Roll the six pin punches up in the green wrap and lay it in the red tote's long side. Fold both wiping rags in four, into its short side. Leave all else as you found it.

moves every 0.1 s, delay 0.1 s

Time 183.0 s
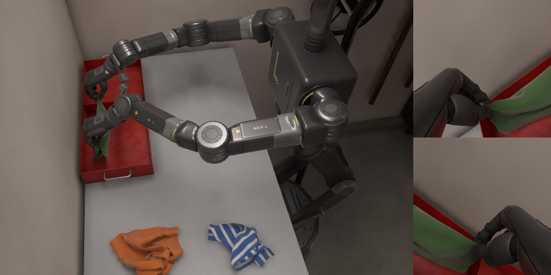C552 R397771509482598496404482477000t515538624i521550626m508550626r487547622l472549609e493738562 L405771460482598498598518509000t515460625i521447627m502452625r488453622l473451609e506724420

R498511499500500502500 L498511499500500502500
R499510500 L499511499
R501508499 L501509499
R503507499500500500500 L503507499500500500500
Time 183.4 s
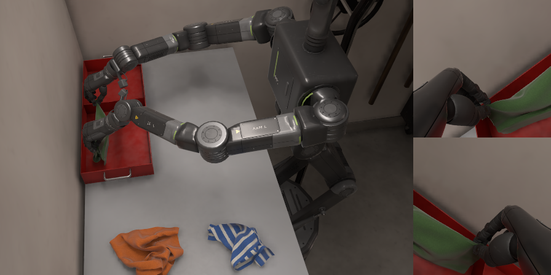C552 R395776509480598496405480477000t515538624i521550626m508550626r487547622l472549609e493741561 L403776460480598498597520509000t515460625i521447627m502452625r488453622l473451609e506727422

R505507500 L506506499500500499500
R507505501500500499500 L508506500e500501499
R508504501 L509504500500500499500
R509503501500500499500 L509503500500500499500
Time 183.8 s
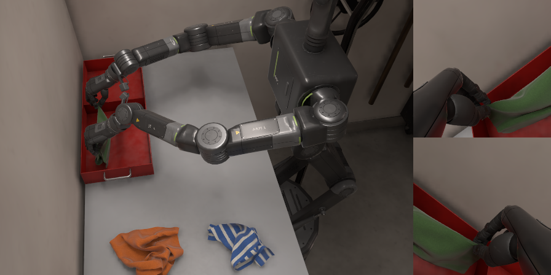C552 R397780509481598495405481477000t515538624i521550626m508550626r487547622l472549609e494742562 L405780460481598498598519509000t515460625i521447627m502452625r488453622l473451609e506727421

R510502501501500498500 L510502500500500498500
R510502501 L510502500501500498500
R510502501501500498500 L510501501501500498500
R510503501e501499505 L510502500
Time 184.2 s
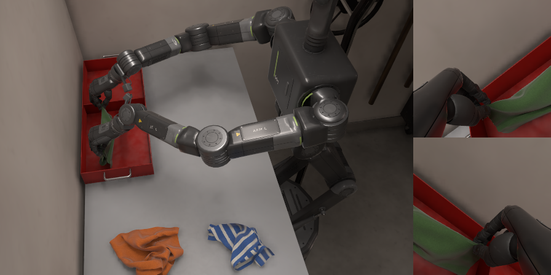C552 R400781509483599496404483477000t515538624i521550626m508550626r487547622l472549609e495744564 L408782460483599499598517509000t515460625i521447627m502452625r488453622l473451609e507728418

R510502500500500498500 L510502501500500498500
R509502501500500498500 L510503500
R509502500501500498500 L509503501501500498500
R508503501501500498500 L508503500501500498500
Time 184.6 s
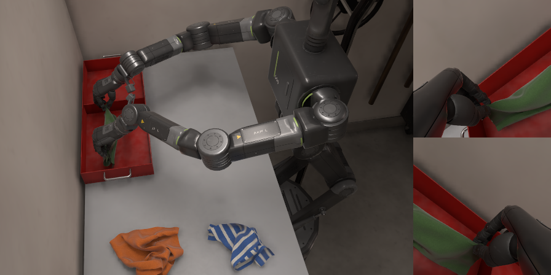C552 R404783510486599496404485477000t515538624i521550626m508550626r487547622l472549609e496744566 L411783461485599498598515509000t515460625i521447627m502452625r488453622l473451609e507729416

R507503500501500498500 L507503500500500498500
R506504501500500498500 L506504500500500498500
R505504500500500498500 L506504500500500498500
R504502500
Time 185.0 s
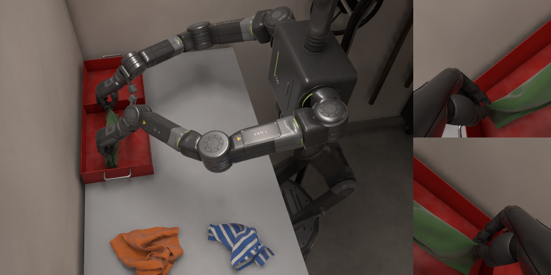C552 R406785510489599497403488477000t515538624i521550626m508550626r487547622l472549609e497744567 L414786461488599499599512509000t515460625i521447627m502452625r488453622l473451609e507730416

L502499499500500499500
hold
hold
hold
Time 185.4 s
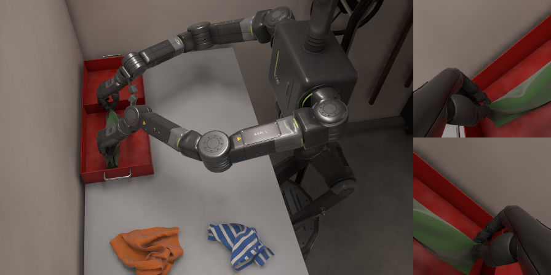C552 R406786510489599497403489477000t515538624i521550626m508550626r487547622l472549609e497744567 L414786461490599499599510509000t515460625i521447627m502452625r488453622l473451609e507730416

hold
hold
L503498499
hold
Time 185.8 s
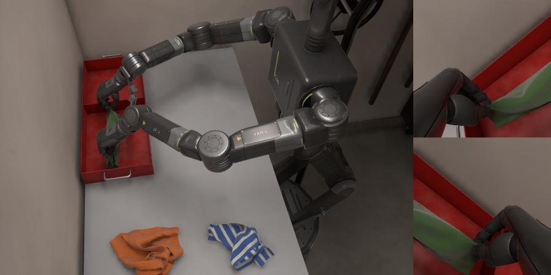C552 R406786510489599497403489477000t515538624i521550626m508550626r487547622l472549609e497744567 L414786461490599499599510509000t515460625i521447627m502452625r488453622l473451609e507730416

L502498499
hold
hold
hold
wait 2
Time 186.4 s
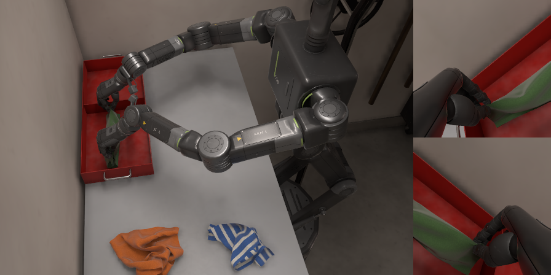C552 R406786510489599497403489477000t515538624i521550626m508550626r487547622l472549609e497744567 L414786461490599499599510509000t515460625i521447627m502452625r488453622l473451609e507730416

hold
hold
hold
hold
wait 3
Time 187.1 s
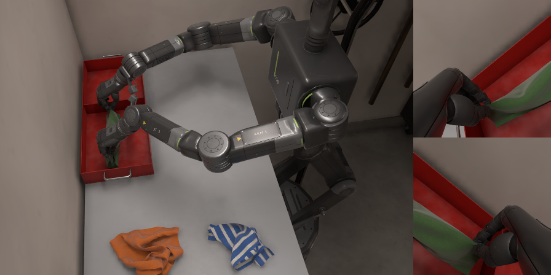C552 R406786510489599497403489477000t515538624i521550626m508550626r487547622l472549609e497744567 L414786461490599499599510509000t515460625i521447627m502452625r488453622l473451609e507730416

hold
hold
hold
hold
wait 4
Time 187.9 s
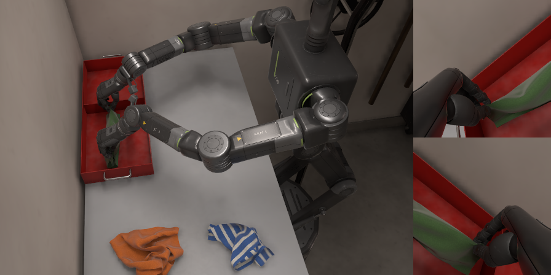C552 R406786510489599497403489477000t515538624i521550626m508550626r487547622l472549609e497744567 L414786461490599499599510509000t515460625i521447627m502452625r488453622l473451609e507730416

hold
hold
hold
hold
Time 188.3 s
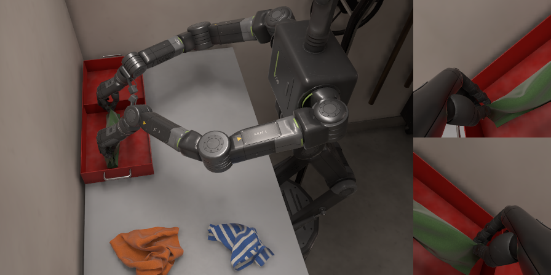C552 R406786510489599497403489477000t515538624i521550626m508550626r487547622l472549609e497744567 L414786461490599499599510509000t515460625i521447627m502452625r488453622l473451609e507730416

hold
hold
hold
hold
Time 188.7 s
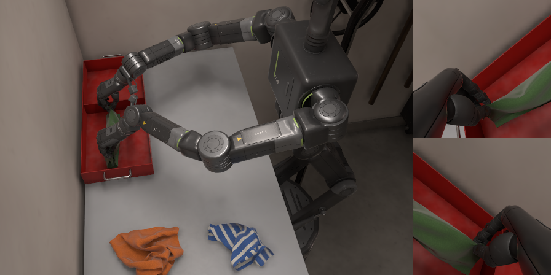C552 R406786510489599497403489477000t515538624i521550626m508550626r487547622l472549609e497744567 L414786461490599499599510509000t515460625i521447627m502452625r488453622l473451609e507730416

hold
hold
hold
hold
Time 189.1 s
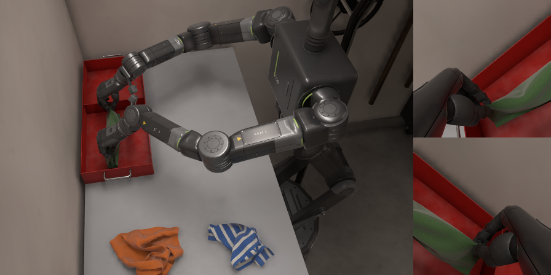C552 R406786510489599497403489477000t515538624i521550626m508550626r487547622l472549609e497744567 L414786461490599499599510509000t515460625i521447627m502452625r488453622l473451609e507730416

hold
hold
hold
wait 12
R504502500501500499500 L504501500
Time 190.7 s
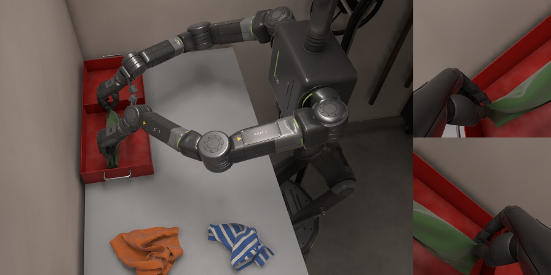C552 R406786510489599497403489477000t515538624i521550626m508550626r487547622l472549609e497744567 L414786461490599499599510509000t515460625i521447627m502452625r488453622l473451609e507730416

R506505500 L506504500500500499500
R507507500 L508507500
R507506500500500499500 L508507500501500499500
R507506500500500498500 L507507500501500499500
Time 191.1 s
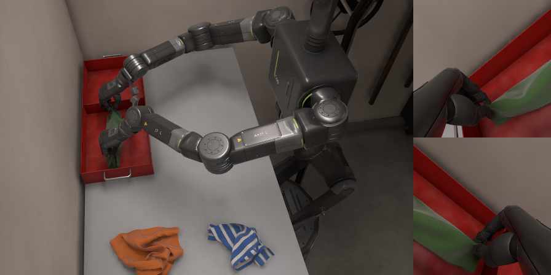C552 R409789510491600498403491477000t515538624i521550626m508550626r487547622l472549609e498746568 L417789461491600499599509510000t515460625i521447627m502452625r488453622l473451609e508731415

R507506500 L507507500
R507507500 L507507501500500498500
R507507500501500499500 L507507501
R506507500 L506506501500500498500
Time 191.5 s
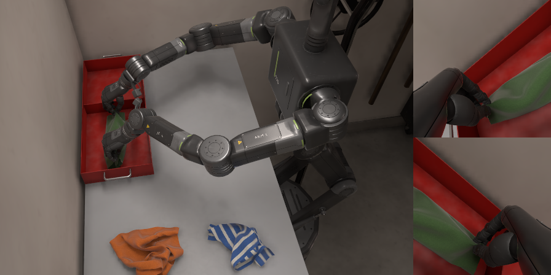C552 R411792511493600498403493477000t515538624i521550626m508550626r487547622l472549609e499747568 L419792462493600499599507510000t515460625i521447627m502452625r488453622l473451609e508733415

R505506500500500498500 L506507500
R505507500 L505507499500500499500e500500501
R505506500500500499500 L505507499500500499500
R505507500501500499500 L505506500501500499500
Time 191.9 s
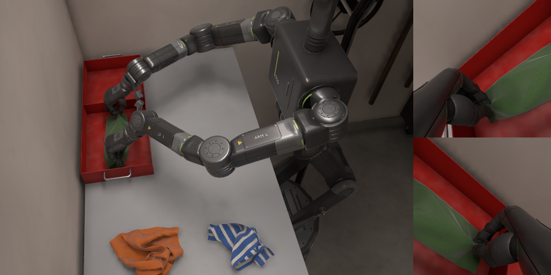C552 R413795511495600498403495477000t515538624i521550626m508550626r487547622l472549609e499748569 L420795462495600499599505510000t515460625i521447627m502452625r488453622l473451609e509734415

R505507500 L505507500501500498500
R504507500501500498500 L504506500
R503506500 L503506500500500499500
R502505500500500498500 L503506500500500499500
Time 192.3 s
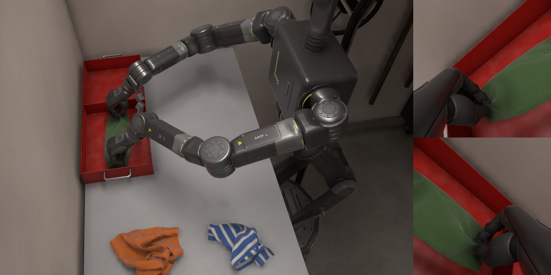C552 R414798511497600499403497477000t515538624i521550626m508550626r487547622l472549609e500749568 L422798462497600500599503510000t515460625i521447627m502452625r488453622l473451609e509735415

R503505499 L503506499500500498500
R502505499501500498500 L502505500500500498500
R502505500 L502504500500500498500
L501502499
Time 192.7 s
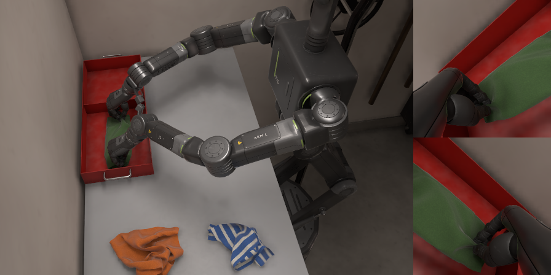C552 R414801511500600500403500477000t515538624i521550626m508550626r487547622l472549609e500750567 L422801463499600500600501510000t515460625i521447627m502452625r488453622l473451609e509736417

L501500498
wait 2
R501499499
hold
Rt505541477
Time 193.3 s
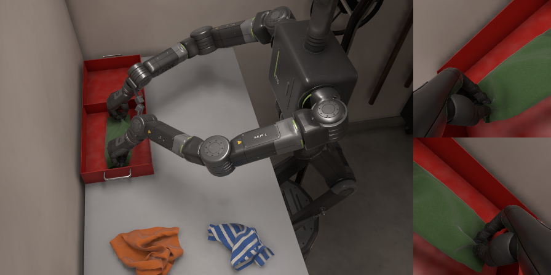C552 R414802511499600500403499477000t515538624i521550626m508550626r487547622l472549609e500750567 L422801462500600500600500510000t515460625i521447627m502452625r488453622l473451609e509736417

Rt504532484i498483492m497493495r500504500l499504501 Lt504467483i498519491m503507495r499495500l499496501
Rt501510495i499501498m497505498r500511501l499510501 Lt502491495i499502497m501494499r499491501l498488501
Rt500491500i500514501m498515500r500515500l499516501 Lt500511499i500488499m501483500r500483501l500485501
Rt501487500i500517500m499517500r500517501l501516500 Lt499516500i500484500r500483500l501485500
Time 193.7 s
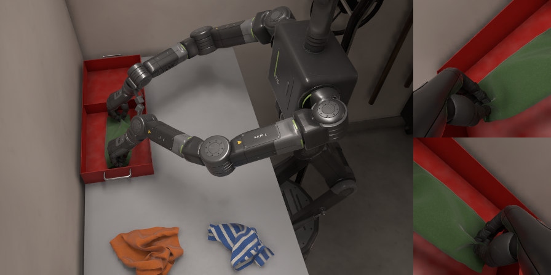C552 R414802511499600500403499477001t515540623i521555626m505556624r487557622l471558610e500750567 L422801462500600500600500510000t516459623i521443626m504445625r487444623l471441610e509736417

Rt501483501i500516499m499513501r500511499 Lt499519501i500486499m501484500l501491499
Rt500492501i500507499m499505500l501506499 Lt500509501i500495500m500493500r500494499l500494499
Rt500498501i500501500 Lt500502500m500498500
Li500502500
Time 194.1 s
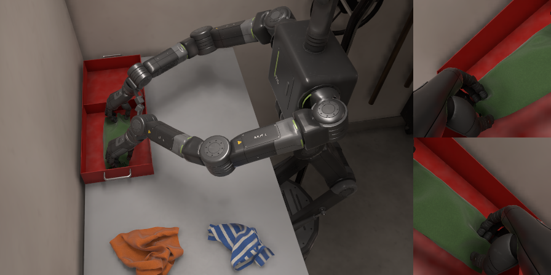C552 R414802511499600500403500477028t515525624i521569625m504568625r487568621l472569609e500750567 L422801462500600500600500510029t515475624i521431626m504431625r487432622l472431609e509736417

hold
Ri500499500 Lt500499500
hold
hold
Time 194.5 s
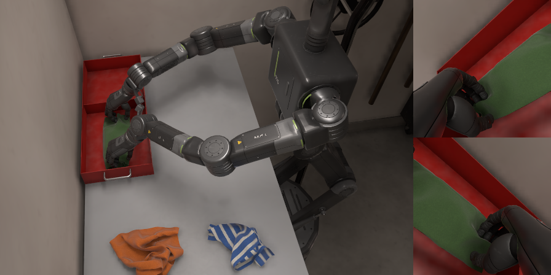C552 R414801511499600500403499477027t515526625i521568626m504568625r487568621l472570609e500750567 L422801462500600500600500510026t515474624i521432625m504433625r487432622l472430609e509736417

hold
R502494499 L502495500
R502490500 L502491500
R502487500 L502487499
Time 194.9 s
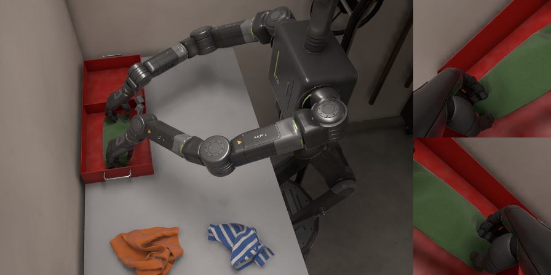C552 R414800511499600500403499477027t515526625i521568626m504568625r487568621l472570609e500749567 L422800462500600500600500510026t515474624i521432625m504433625r487432622l472430609e509736416

R502487500 L502487499
R502488499 L502488499
R502487499 L503488500
R504483499 L504483500
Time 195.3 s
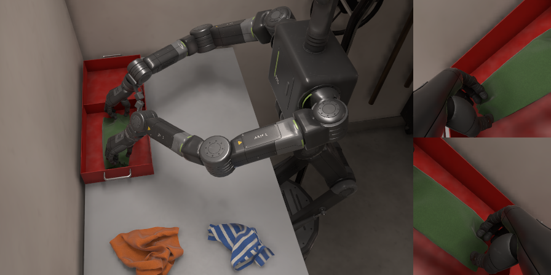C552 R415796511499600500403499477027t515526625i521568626m504568625r487568621l472570609e499748568 L423796462500600500600500510026t515474624i521432625m504433625r487432622l472430609e509734415

R505478500 L505478500
R506474500 L506474500
R507473501e497488507 L508473500e499486492
R508472500 L508472501e499484492
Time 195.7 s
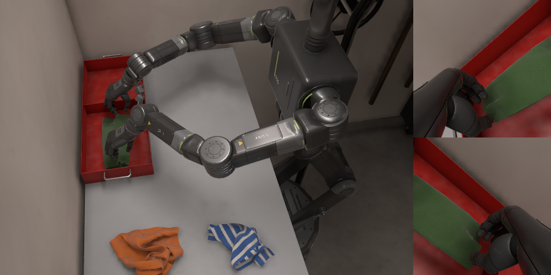C552 R417786512499600500403499477027t515526625i521568626m504568625r487568621l472570609e499745571 L425786463500600500600500510026t515474624i521432625m504433625r487432622l472430609e508730411

R507474500 L507474500
R505482500 L505483500
hold
hold
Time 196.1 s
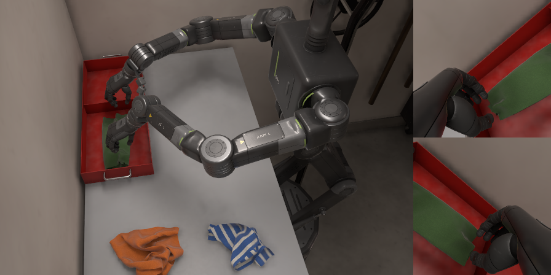C552 R418779512499600500403499477027t515526625i521568626m504568625r487568621l472570609e498742573 L426779463500600500600500510026t515474624i521432625m504433625r487432622l472430609e508726409

hold
hold
R496514498500499499500t500498500i500502500m500502501r500502500l500502500 L496514498t500503500i500498500m500497500r500498500l500497500
R490530498r500503500 L491530497
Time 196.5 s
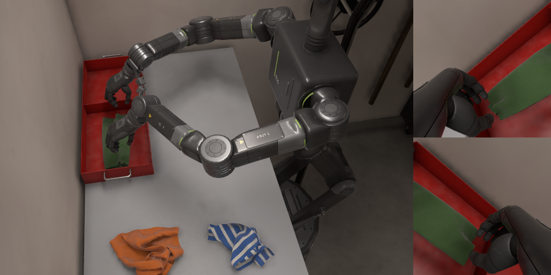C552 R418781512500600500403500477027t515526625i521568626m504568625r487568621l472570609e498742572 L426781463500600500600500510027t515474624i521432625m504432625r487432622l472430609e508727410

R487540498 L489541497t500502500i500498500m500498500
R488539499m500501500 L489538497501500500500
R493532499 L493532498
R498523499 L497523498
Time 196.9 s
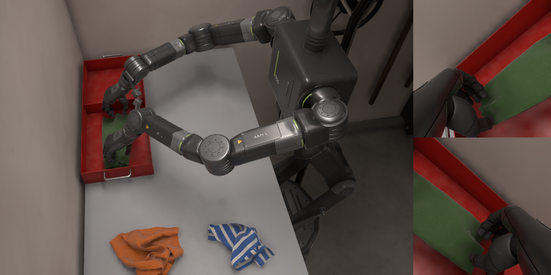C552 R413797512501600500403501476031t515524625i521569626m504570626r487571621l472572609e498747566 L421797462501600501600499510031t515476624i521430625m504430625r487430622l472427609e508734417

R500518499 L501519499
R501517499 L501516500
R501511499 L501511500
hold
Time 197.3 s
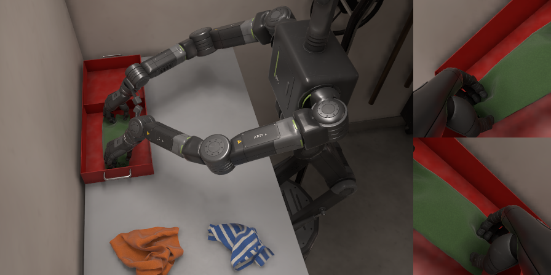C552 R412804511501600500403501476031t515524625i521569626m504570626r487571621l472572609e499750565 L421804462500600501600500509031t515476624i521430625m504430625r487430622l472427609e509738420

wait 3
L502499499
Rt500506500i500495500m500495500r500497500l501496500 Lt500496500i500503500m500504500r500504500l500504500
Rt500507500i500494500m500494500r500496500l501495500 Lt500495500i500504500m500505500r500505500l500505500
Ri500494500r500496500l500495500 Lt500495500i500504500m500505500r500505500l501505500
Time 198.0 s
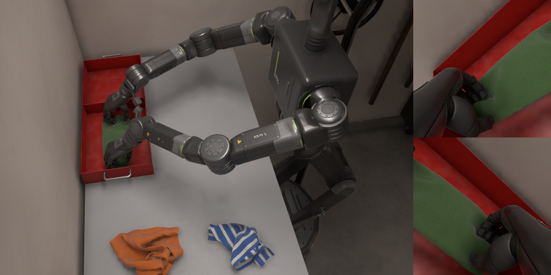C552 R412804511500600500403500476026t515526625i521567626m504568626r487569621l472570609e499750565 L421804462500600500600500510028t515475624i521432625m504432625r487432622l472429609e509738420

Rt500506500i500493500m500494500r500496500l500495500 Lt500496500i500505500m500505500r500505500l501505500
Rt500506500i500494500m500494500r500496500l500495500 Lt500496500i500504500m500505500r500505500l500505500
Rt500506500i500493500m500494500r500496500l500495500 Li500505500m500505500r500505500l500505500
Rt500506499i500493499m500494499r500496500l500495500 Lt500496500i500505500m500505500r500505500l500505500
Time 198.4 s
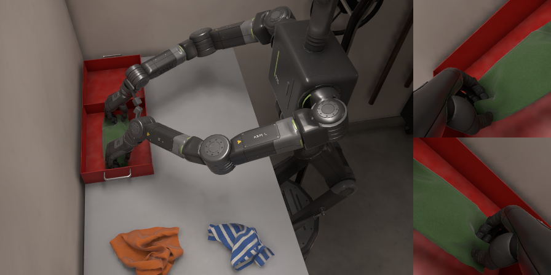C552 R412804511500600500403500476012t515534625i521560626m504561626r487564621l472563609e499750565 L421804462500600500600500510017t515469624i521437625m504438625r487438622l472436609e509738420

Rt499506499i500492499m500494499r500496500l500495500 Lt500496500i500505500m500505500r500505500l500505500
Rt499506499i500492499m500494499r500496500l500494500 Lt500496500i500505500m500506500r500505500l500505500
Rm501494500r500496500l500494500 Lt500496500i500505500m500506500r500506500l500505500
Rt500506500i500492499m501494500r500496500l500494500 Lt500496500i500506500m500506500r500506500l500505500
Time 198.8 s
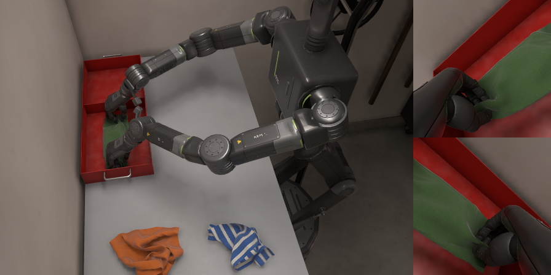C552 R412804511500600500403500476002t515537625i521554626m503555626r487559621l472557609e499750565 L421804462500600500600500510007t515465624i521442626m504444626r487444622l472442609e509738420

Rt500502499m500494500r500496500l500494500 Lt500495500i500506500m500506499r500506500l500505500
Ri500497499m500493499r500495500l501495500 Lt500495500i500506499m500507499r500506500l500505500
Rt501517494i499491496m500495497r500491500 Lt500494500i500507499l501505500
Rt503534486i498484493m501493495 Lt500492499m500504499
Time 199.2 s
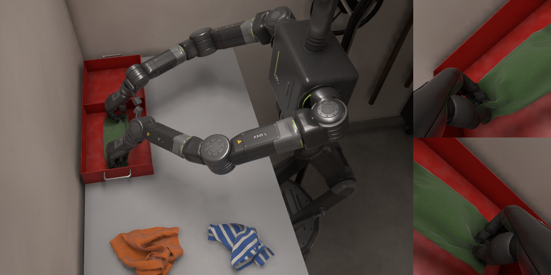C552 R412804511500600500403500476001t515534626i521550626m504550626r487554621l472550610e499750565 L421804462500600500600500510000t515464625i521447626m503449627r487452622l472448609e509738420

Rt506547476i497477489m501490493 Lt502478492i498512496m501507496
Rt506547474i497477488 Lt504463482i497520491m502512494l500501500
Lt506455474i497526487m502515492
Ri497475487m503489494
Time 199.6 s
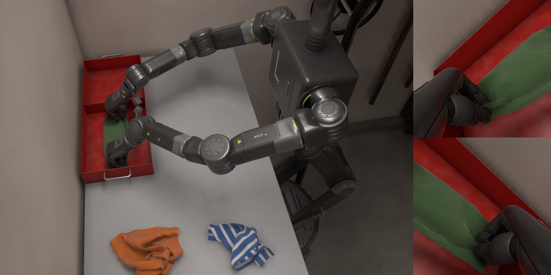C552 R412804512500600500403500476000t515538625i522551626m502549625r487547621l473549609e499750565 L421804462500600500600500510000t515462626i521448626m506449627r487453622l473451609e509738420

hold
Rt506544475 Li497526487
hold
Lt506456474
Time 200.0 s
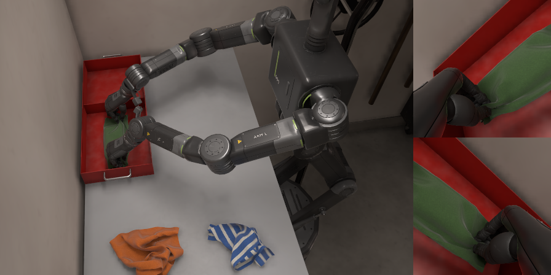C552 R412804512500600500403500476000t516539625i522552626m502549625r487547621l473549609e499750565 L421804462500600500600500510000t515461625i521448626m503451626r487453622l472451609e509738420

Lm502514492
hold
hold
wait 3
R500496499 L500496499
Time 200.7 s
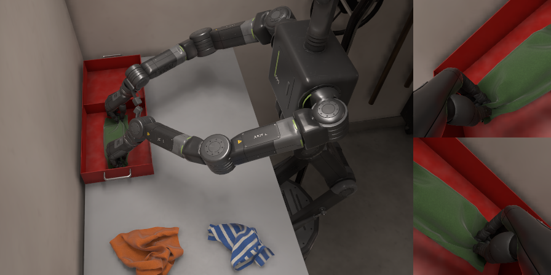C552 R412804512500600500403500476000t516539625i522552626m502549625r487547621l473549609e499750565 L421804462500600500600500510000t515461625i522448626m504451626r487453622l472451609e509738420

R499492499 L499492499500500501500e498493499
R498489498500500501500 L498489499
R498488498 L498488498
R498488499500500501500 L499489499
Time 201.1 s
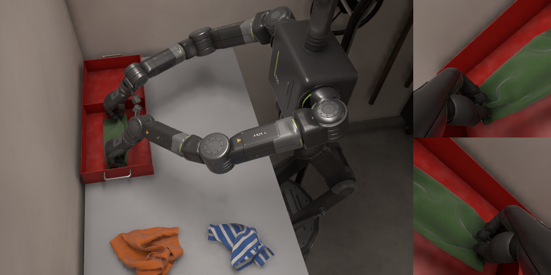C552 R411801511500600500403500476000t516540625i522552626m502549625r487547621l473549609e498749565 L420801462499600500600501510000t515461625i522448626m504451626r487453622l472451609e508736419

R498488499 L498488499500500501500
R497488499500500501500 L497488499
R497488499499500502500 L497488498500500502500
R496488499 L496488498500500502500
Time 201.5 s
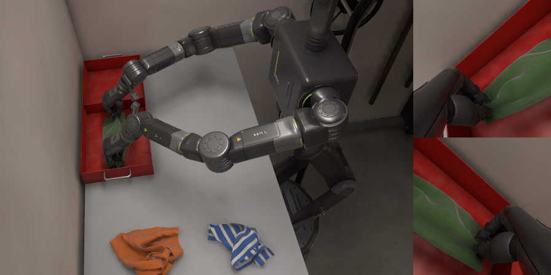C552 R410797511499600499403498476000t516540625i522552626m502549625r487547621l473549609e498748565 L418797462498600500600502510000t516461625i522448626m504451626r487453622l472451609e508734419

R495487498500500502500 L496488498500500502500
R495487498500500502500e495492498 L495487498500500502500
R495487498500500503500 L495487498500500503500
R494487499499500503500 L495486498499500503500
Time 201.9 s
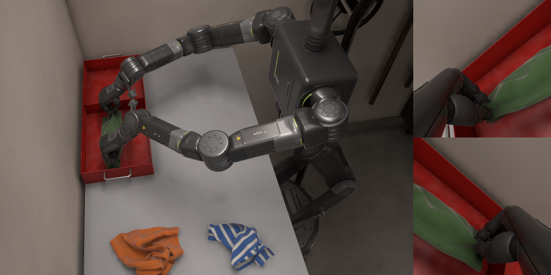C552 R407792511496600499403496476000t516540625i522552626m502549625r487547621l473549609e496745565 L415792461495600500599505510000t516461625i522448626m504451626r487453622l472451609e507732419

R494486498 L495487498
R495487499500500502500 L495487498500500502500
R496487498500500502500 L495488498500500503500
R498491499 L498491498
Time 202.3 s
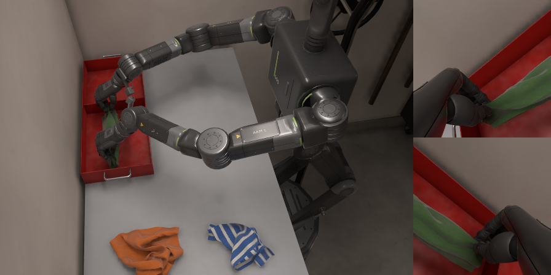C552 R404788510493600498403493476000t516540625i522553626m502549625r487547621l473549609e495744564 L412788461492600500599508510000t516461625i522448626m504451626r487453622l472451609e507730419

R500494499
L502497499
R501498499
R501498499500500501500
hold
